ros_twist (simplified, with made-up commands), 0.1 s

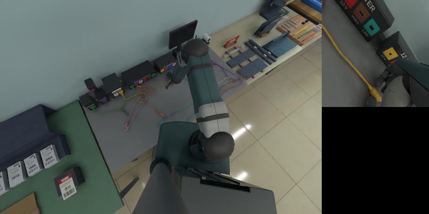R 594 187 -1, 13 -18 -98, 82 58 0, 13, tips 18 27 106, 18 67 108, 6 43 74. Base. Head 9 69. Camera -5 181 903, 36 5 -93, 15 -99 0

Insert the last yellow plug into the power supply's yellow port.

twist: {linear: {x: 0.000, y: 0.000, z: 0.000}, angular: {x: 0.00, y: 0.00, z: 0.00}}
gripper: {position: 0.013}
thumb: {thumb_x: 0.000, thumb_y: 0.000, thumb_z: 0.000}
index: {index_x: 0.000, index_y: 0.000, index_z: 0.000}
middle: {middle_x: 0.000, middle_y: 0.000, middle_z: 0.000}
cmd_vel: {linear: {x: 0.000, y: 0.000}, angular: {z: 0.00}}
head: {pan: 0.00, tilt: 0.00}
